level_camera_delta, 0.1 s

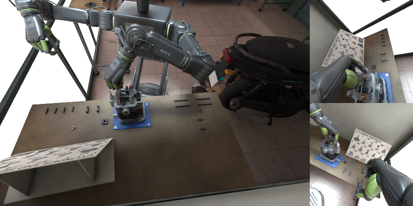R -402 404 526, 25 97 3, 12 0 -99, 15, tips 17 26 107, 17 68 108, 7 43 74, -10 40 66, -21 39 59. L -145 470 397, 1 100 0, 81 -1 59, 1, tips 3 -34 125, 27 -56 126, 7 -45 70, -10 -42 62, -22 -40 56. Base. Camera 1498, 3 83 55, 100 -3 0

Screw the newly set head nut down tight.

R500500500500500500501t500500500i500500500m500500500r500500500l499500500 L500500500500500500508t511506500i490494500m500500499r500500500l500500500 B500500500
